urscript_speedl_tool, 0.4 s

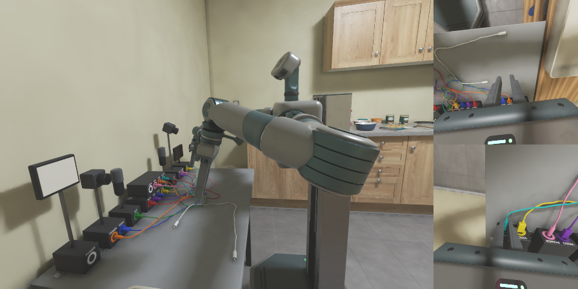R -213 459 1491, -27 96 6, -21 0 -98, 10. L -69 278 619, -27 96 4, -16 0 -99, 23. Base. Camera 1301, -1 20 98, 100 6 0

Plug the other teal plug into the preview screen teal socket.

speedl(in_tool([0.001, 0.000, -0.007, 0.00, -0.01, 0.00]), a=5) # right
rq_move(209) # right
speedl(in_tool([-0.042, -0.067, 0.040, -0.09, 0.00, -0.31]), a=5) # left
rq_move(198) # left
set_base([0.000, 0.000, -0.003])
